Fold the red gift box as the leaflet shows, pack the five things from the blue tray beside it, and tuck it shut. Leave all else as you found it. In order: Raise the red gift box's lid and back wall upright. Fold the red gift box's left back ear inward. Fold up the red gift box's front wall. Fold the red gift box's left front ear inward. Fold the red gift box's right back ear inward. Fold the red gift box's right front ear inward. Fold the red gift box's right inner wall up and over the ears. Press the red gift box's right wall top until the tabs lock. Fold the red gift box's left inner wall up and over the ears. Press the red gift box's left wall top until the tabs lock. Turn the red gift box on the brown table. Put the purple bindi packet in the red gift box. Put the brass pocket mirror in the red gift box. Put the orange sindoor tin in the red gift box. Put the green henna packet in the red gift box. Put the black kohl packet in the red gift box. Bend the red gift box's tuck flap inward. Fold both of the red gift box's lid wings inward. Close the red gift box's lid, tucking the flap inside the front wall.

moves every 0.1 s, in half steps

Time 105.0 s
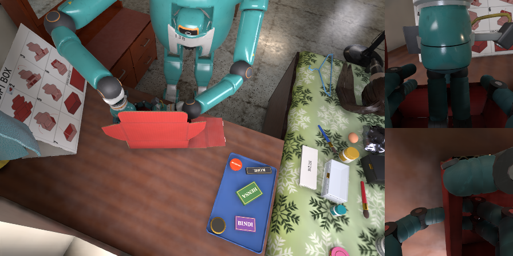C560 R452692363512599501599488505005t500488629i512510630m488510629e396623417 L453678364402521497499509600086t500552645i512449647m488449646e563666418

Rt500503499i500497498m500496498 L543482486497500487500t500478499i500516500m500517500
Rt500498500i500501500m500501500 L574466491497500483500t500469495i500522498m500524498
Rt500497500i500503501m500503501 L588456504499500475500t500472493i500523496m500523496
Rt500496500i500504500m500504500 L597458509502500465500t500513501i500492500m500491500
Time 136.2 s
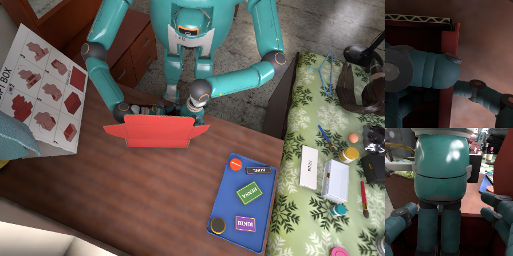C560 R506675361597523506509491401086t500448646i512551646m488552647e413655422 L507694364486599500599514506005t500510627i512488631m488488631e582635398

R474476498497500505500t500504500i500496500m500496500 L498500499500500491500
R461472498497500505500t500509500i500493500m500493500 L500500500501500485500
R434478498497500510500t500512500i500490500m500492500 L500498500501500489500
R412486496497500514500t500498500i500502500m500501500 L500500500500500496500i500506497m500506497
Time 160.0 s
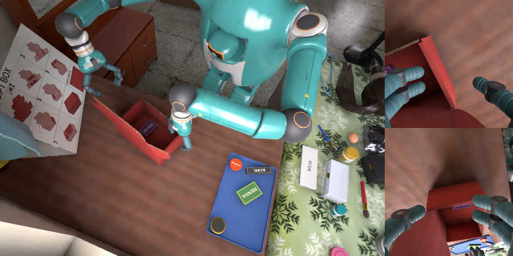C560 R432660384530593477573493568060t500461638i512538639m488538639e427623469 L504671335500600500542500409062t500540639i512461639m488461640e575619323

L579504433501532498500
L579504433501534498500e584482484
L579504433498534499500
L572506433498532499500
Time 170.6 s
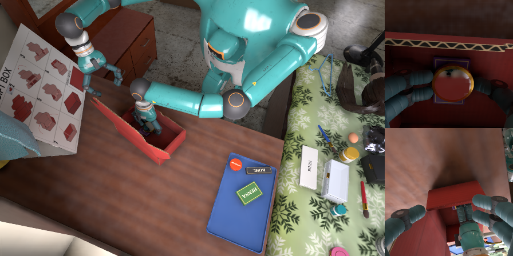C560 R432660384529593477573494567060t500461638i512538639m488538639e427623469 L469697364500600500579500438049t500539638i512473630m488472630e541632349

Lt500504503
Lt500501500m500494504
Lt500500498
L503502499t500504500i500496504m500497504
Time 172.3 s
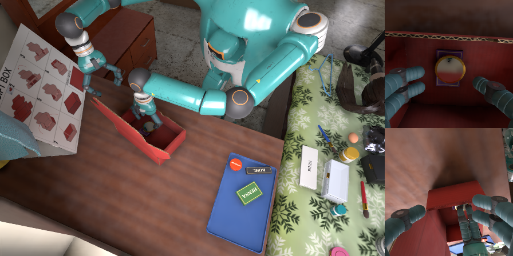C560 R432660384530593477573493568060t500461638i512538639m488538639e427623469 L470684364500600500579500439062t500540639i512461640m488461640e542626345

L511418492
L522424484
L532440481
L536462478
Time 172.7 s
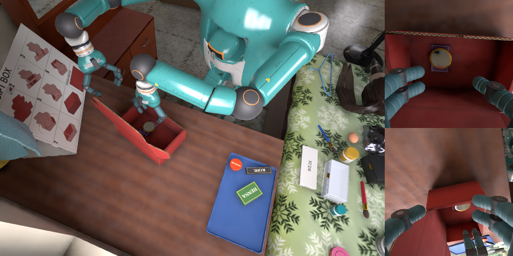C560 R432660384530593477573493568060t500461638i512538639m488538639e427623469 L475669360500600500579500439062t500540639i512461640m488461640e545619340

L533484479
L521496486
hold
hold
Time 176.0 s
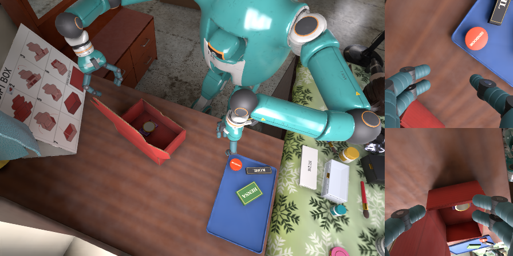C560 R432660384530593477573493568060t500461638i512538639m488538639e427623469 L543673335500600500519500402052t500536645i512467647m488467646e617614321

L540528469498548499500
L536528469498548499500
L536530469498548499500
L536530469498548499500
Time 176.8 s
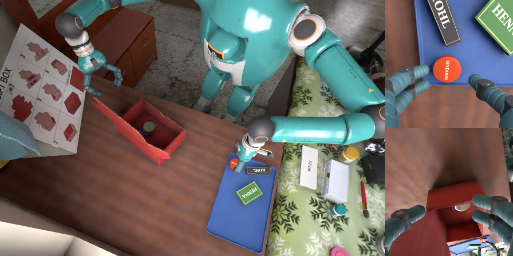C560 R432660384530593477573493567060t500461638i512538639m488538639e427623469 L556687325500600500461500408053t500535645i512466646m488466646e630613325

L500518500
L498508499500500500500
hold
L500500500
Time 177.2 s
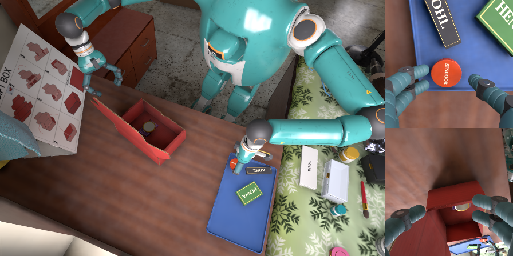C560 R432660384529593477573493567060t500461638i512538639m488538639e427623469 L556690325500600500461500408053t500535645i512466646m488465646e629615325

hold
L500502500
L497506501
L495510502
L497510501
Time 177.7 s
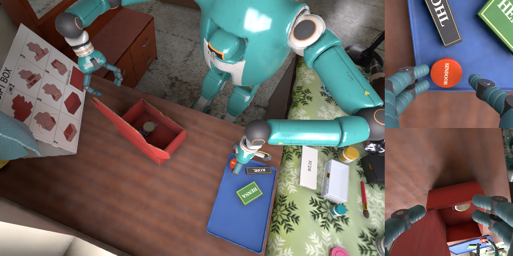C560 R432660384529593477573493567060t500461638i512538639m488538639e427623469 L556691325500600500461500408053t500535645i512466646m488465646e629616325

L500510500
L500512500
L500512500
L500512500
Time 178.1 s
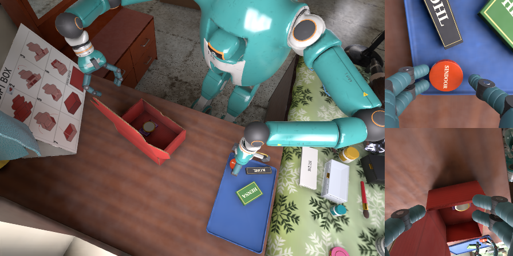C560 R432660384529593477573493568060t500461638i512538639m488538639e427623469 L556694325500600500461500408053t500535645i512466646m488465646e628617325

L500512500
L500512500
L500512500
L500500500
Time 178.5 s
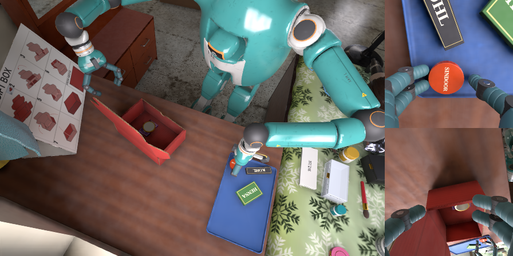C560 R432660384529593477573494568060t500461638i512538639m488538639e427623469 L556695325500600500461500408052t500535645i512466646m488466646e628618325

hold
Li500499501
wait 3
L500504500
L500506500t500496500i500504500m500504500
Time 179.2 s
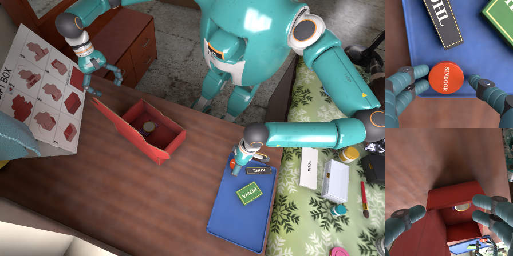C560 R432660384529593477573493568060t500461638i512538639m488538639e427623469 L556695325500600500461500408053t500535645i512465647m488465646e628618325

L500508500t500495500i500505500
Lt500495500m500505500
Lt500495500i500505500m500505500
Lt500495500
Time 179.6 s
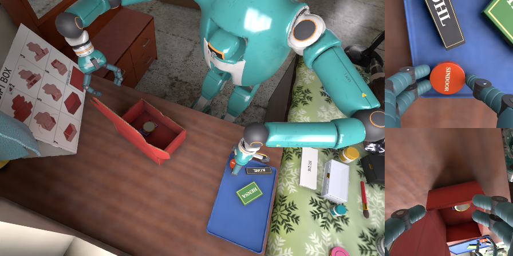C560 R432660384529593477573494567060t500461638i512538639m488538639e427623469 L556695325501600500461501408045t500530645i512467646m488469646e628618325

Lt500498500m500504500
Lt500498499i500501500m500502500
L499506497t500494498i500504499m500505499
Lt500490497i500506499m500508498
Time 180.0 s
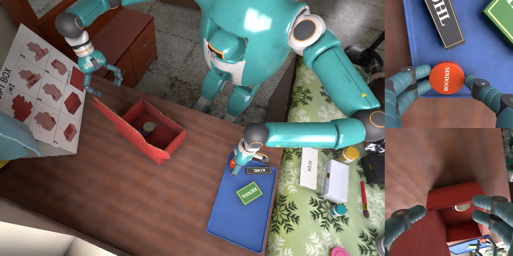C560 R432660384530593477573493567060t500461638i512538639m488538639e427623469 L556695325500600501461501408041t500527645i512469646m488469646e628618325

Lt500490497i500507499m500510498
L499504497
L499494497t500491498i500507500
L501480498
L500462500i500507499
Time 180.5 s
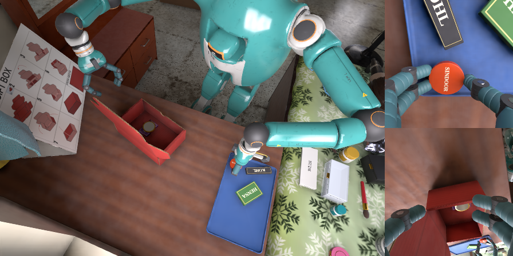C560 R432660384530593477573493567060t500461638i512538639m488538639e427623469 L556693325500600500461500408040t500527645i512470646m488470646e628617325

L500454500
L500468500
hold
hold
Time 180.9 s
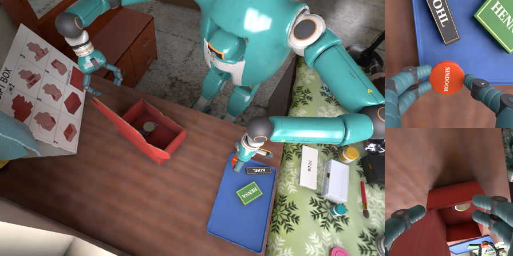C560 R432660384529593477573494568060t500461638i512538639m488538639e427623469 L556687325500600500461500408040t500528645i512470646m488470646e629614325

hold
L499480502500498500500
L498458504500494500500
L491456509500476500500
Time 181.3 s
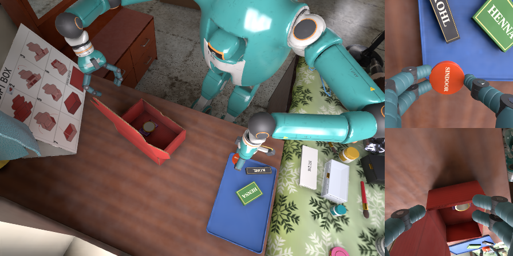C560 R432660384529593477573493568060t500461638i512538639m488538639e427623469 L555681325500600499465499406040t500528645i512470646m488470646e629612325

L480464517502458501500
L473476522502448501500
L470480523502442501500
L471484526503438499500
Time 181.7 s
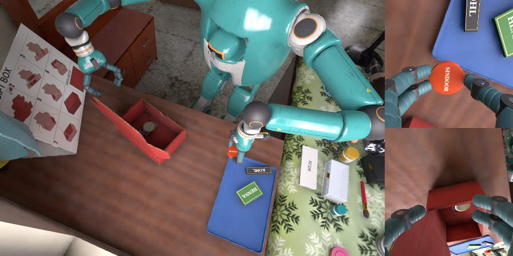C560 R432660384529593477573493567060t500461638i512538639m488538639e427623469 L550676330500600500505500400040t500528645i512470646m488470646e625612323

L471484526503438499500
L471484526500440500500
L468484524500442500500
L452488527502452501500
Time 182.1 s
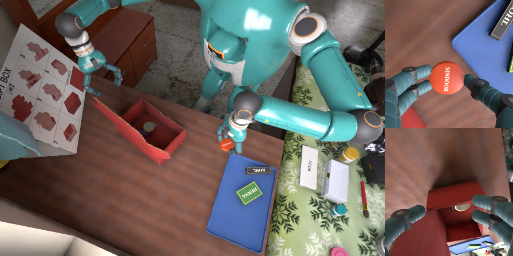C560 R432660384529593477573493568060t500461638i512538639m488538639e427623469 L543672335500600500547500412040t500528645i512470646m488470646e617615321

L434492532502464501500e425516489
L416496533500474500500
L405498537500482500500
L402500538502486501500
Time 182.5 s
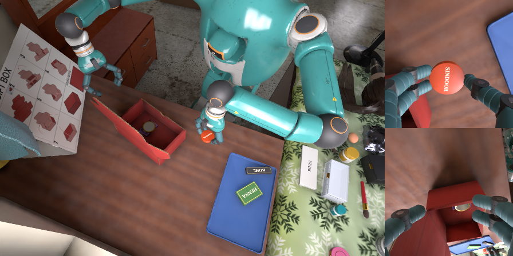C560 R432660384529593477574493567060t500461638i512538639m488538639e427623469 L524671343500600500562500422040t500528645i512470646m488470646e598619320

L400498537502488501500
L400500537500488500500
L400500537499488502500
L400500537499486502500
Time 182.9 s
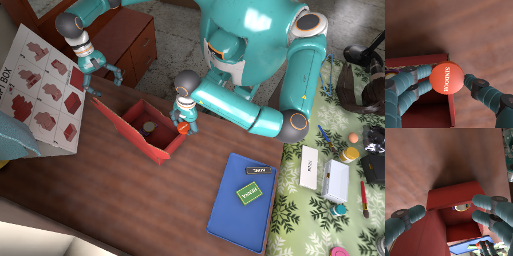C560 R432660384529593477573493567060t500461638i512538639m488538639e427623469 L502671351500600500569500428040t500528645i512470646m488470646e574622324

L402498538500486500500
L403498536500488500500
L403500536501488503500
L406506535501488503500
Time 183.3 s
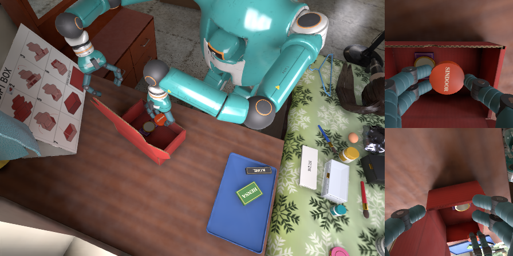C560 R432660384529593477573493567060t500461638i512538639m488538639e427623469 L481672359501600501576500435040t500528645i512470646m488470646e554621334

L417518532499490502500
L440548526499494502500
L465574516
L485576508499498502500e493530519
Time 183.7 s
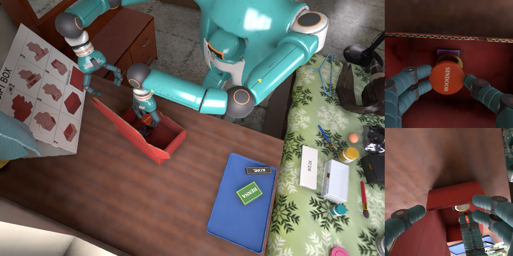C560 R432661384529593477573493567060t500461638i512538639m488538639e427623469 L470683364501600500579500438040t500528645i512470646m488470646e542625345

L494558504
L499540502
L500528500t500493498i500505499m500506499
L500512500t500498500i500502500m500502500
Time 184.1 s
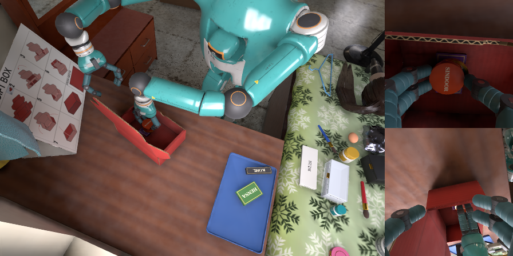C560 R432660384529593477573493568060t500461638i512538639m488538639e427623469 L469691364500600500579500439041t500528645i512470646m488470646e542628347

Lt500501500i500499500m500499500
Lt500502500i500498500m500498500
Lt500503500i500496500m500497500
Lt500504500i500496500m500496500
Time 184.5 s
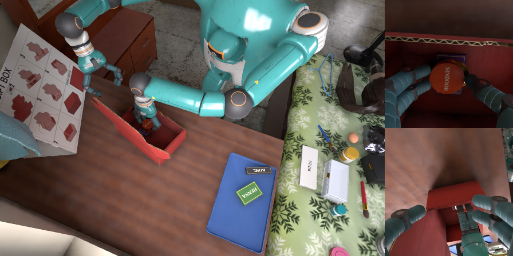C560 R432660384529593477573493568060t500461638i512538639m488538639e427623469 L469691365500600500579500439046t500531645i512467646m488468646e542629347

Lt500507500i500496500m500495500
Lm500497500
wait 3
Lm500499500
hold
hold
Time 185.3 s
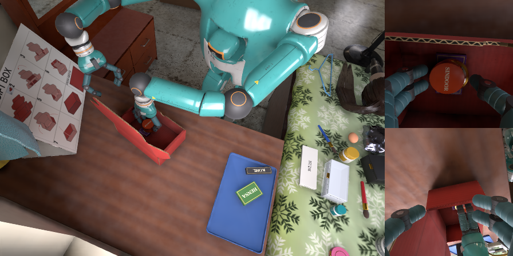C560 R432660384530593477573493568060t500461638i512538639m488538639e427623469 L469691365500600500579500439056t500537645i512464646m488464646e542629347

L500486500
L501468498
L505440496
L511420492t500505500i500496500m500496500
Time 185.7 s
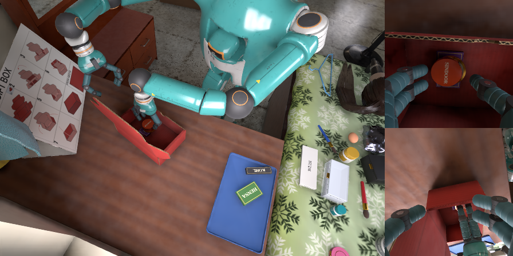C560 R432660384530593477573493568060t500461638i512538639m488538639e427623469 L470684364500600500579500439056t500537645i512464646m488464646e542626345

L522416487500502500500t500506500i500494500m500495500
L537428476i500495500
L560460461501504498500
L580488449501508498500e576498444
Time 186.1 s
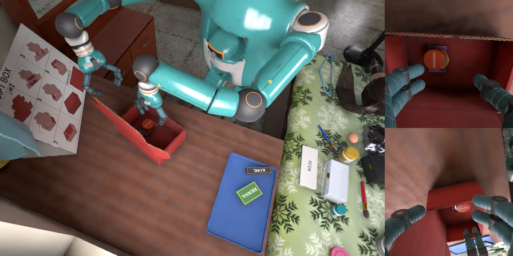C560 R432660384530593477573493568060t500461638i512538639m488538639e427623469 L478669359500600500578500437066t500542645i512459646m488459646e549620337

L592504443501508498500e587502443
L592504443500508500500
L592506443500508500500
L590504442500510500500
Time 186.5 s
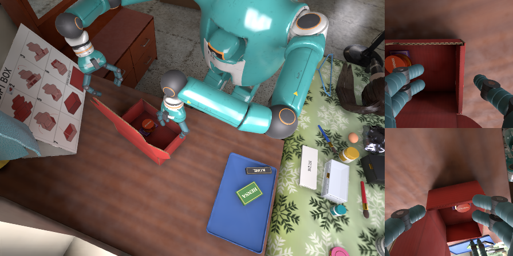C560 R432660384530593477573493568060t500461638i512538639m488538639e427623469 L498670346499600500574501432067t500543645i512459646m488459646e569621326

L590504442501510498500
L592504443499508497500
L592504443499508497500
L590504442500508500500
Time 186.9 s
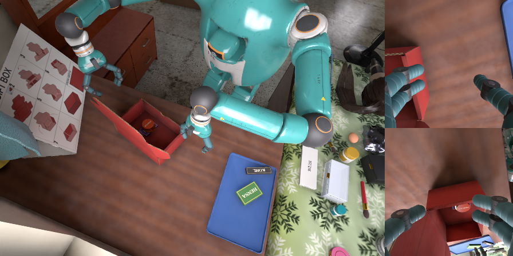C560 R432660384530593477573493568060t500461638i512538639m488538639e427623469 L518671334500600500569500428067t500543645i512459646m488459646e591620320

L587506443500508500500
L583508448501508498500
L568514454499508497500
L554522460498508499500e555486506
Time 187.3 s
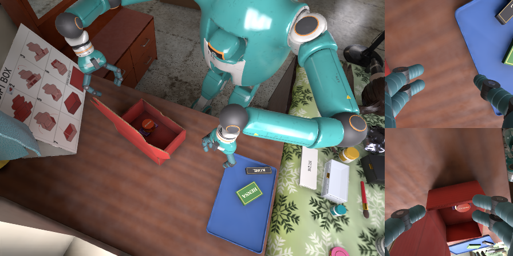C560 R432660384530593477573493568060t500461638i512538639m488538639e427623469 L535673323500600500564500423067t500543645i512459646m488459646e610617320

L548526464500508500500
L545524465500508500500
L545524465500508500500
L545524465498506499500
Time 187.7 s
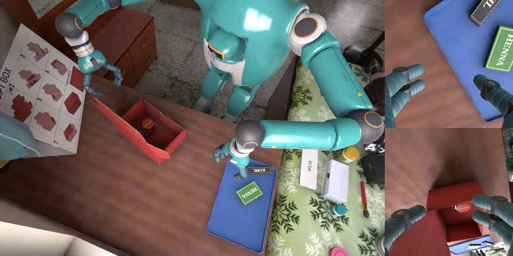C560 R432660384530593477574493567060t500461638i512538639m488538639e427623469 L545678315500600500559501420067t500543645i512459646m488459646e620615322

L547524465498506499500
L545524465500508500500
L545526465500508500500
L546526463500508500500
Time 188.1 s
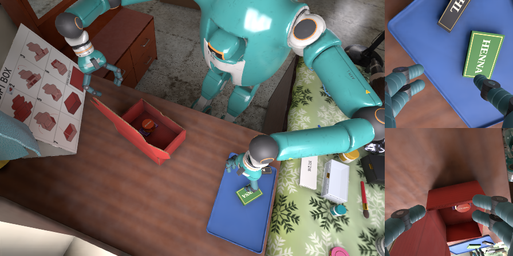C560 R432660384530593477573493567060t500461638i512538639m488538639e427623469 L555684307500600500555500416067t500543645i512459646m488459646e627614324

L547524465500508500500
L544522466498508499500
L537520472498506499500
L527516478500504500500
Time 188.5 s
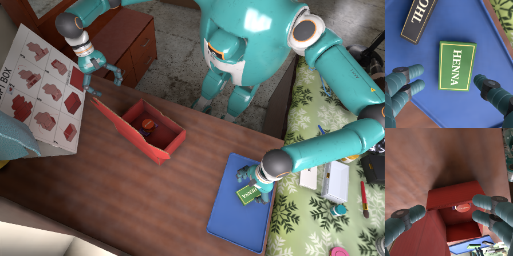C560 R432660384530593477573493567060t500461638i512538639m488538639e427623469 L564689300500600500550500413067t500543645i512459646m488459646e632613326

L515508488
hold
hold
hold
L497506501
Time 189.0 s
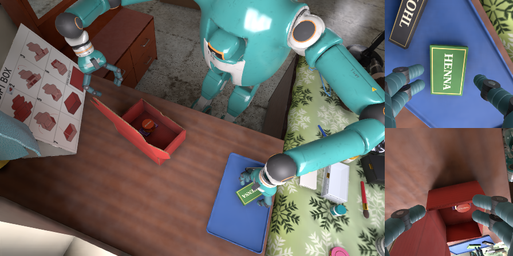C560 R432660384529593477573493567060t500461638i512538639m488538639e427623469 L566690298500600500550500413067t500543645i512459646m488459646e633613327

L497512501
L499522502
L500526500
L500524500
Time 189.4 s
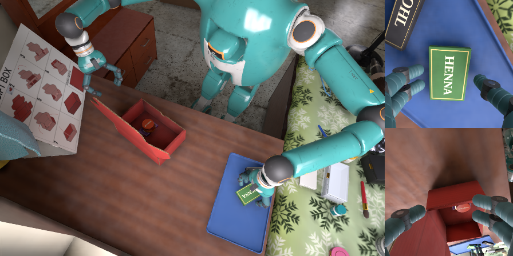C560 R432660384529593477573493567060t500461638i512538639m488538639e427623469 L566694299500600500550500413067t500543645i512459646m488459646e632616327

L500516500
L500508500
Lt500495500i500505500m500505500
Li500505501
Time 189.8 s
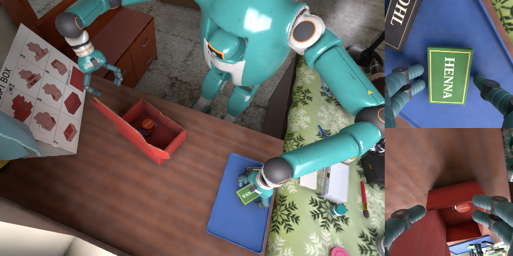C560 R432660384529593477573493568060t500461638i512538639m488538639e427623469 L566695299500600501550501413065t500542645i512459646m488461646e632616327

hold
Lt500495501i500505501m500505501
Lt500495500m500505500
Lt500495500i500501500m500505500
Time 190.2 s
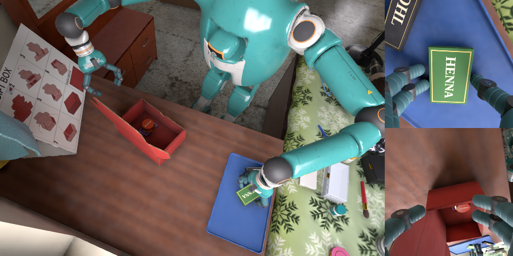C560 R432660384530593477573493568060t500461638i512538639m488538639e427623469 L566695299500600501550501413057t500537646i512460646m488466646e632616327

Lt500495500m500505500
Lt500498500i500502500m500501500
Lt500494499i500506500m500504499
L502508501t500490498i500509500m500508499
L502502501t500489498i500510500m500509499
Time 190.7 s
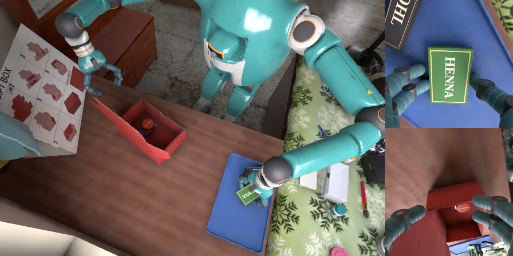C560 R432660384530593477573493568060t500461638i512538639m488538639e427623469 L566695299500600500550501413055t500536645i512460646m488467646e632616327

L503490499t500489498i500510499m500510498
L503472499t500489498m500513498
L500454500i500505500
L499460502m500513498
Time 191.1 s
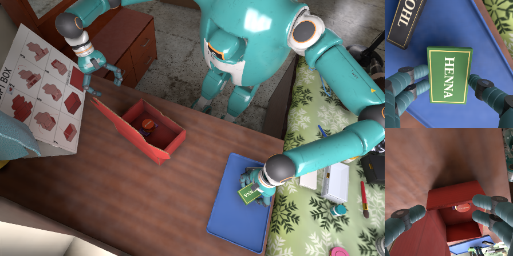C560 R432660384529593477573494568060t500461638i512538639m488538639e427623469 L566690299500600500550500413050t500534645i512466646m488467647e633614327

L500480500
hold
L500500500
hold
